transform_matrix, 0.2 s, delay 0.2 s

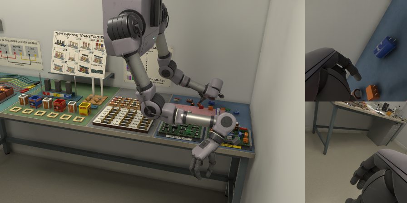R 419 -348 110, 9 -19 -98, -77 -63 5, 26, tips 15 26 124, 22 67 125, 5 67 125, -11 40 66, -27 38 59. L 284 534 29, -51 4 -86, 9 -99 -11, 23, tips 15 -20 124, 23 -73 126, 5 -44 74, -11 -40 66, -27 -37 60. Base. Camera 472 -1288 844, -25 87 -42, 96 29 3
right matrix: 0.630 -0.771 0.090 0.419 -0.749 -0.635 -0.188 -0.348 0.202 0.051 -0.978 0.110; gripper: 0.026; thumb: 0.015 0.026 0.124; index: 0.022 0.067 0.125; middle: 0.005 0.067 0.125; ring: -0.011 0.040 0.066; little: -0.027 0.038 0.059
left matrix: 0.854 0.094 -0.512 0.284 0.135 -0.990 0.043 0.534 -0.503 -0.106 -0.858 0.029; gripper: 0.023; thumb: 0.015 -0.020 0.124; index: 0.023 -0.073 0.126; middle: 0.005 -0.044 0.074; ring: -0.011 -0.040 0.066; little: -0.027 -0.037 0.060
base: 0.000 0.000 0.000

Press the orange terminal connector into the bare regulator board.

right matrix: 0.630 -0.771 0.091 0.419 -0.749 -0.635 -0.188 -0.348 0.203 0.051 -0.978 0.110; middle: 0.005 0.068 0.125
left matrix: 0.856 0.081 -0.511 0.281 0.124 -0.991 0.050 0.533 -0.503 -0.106 -0.858 0.001
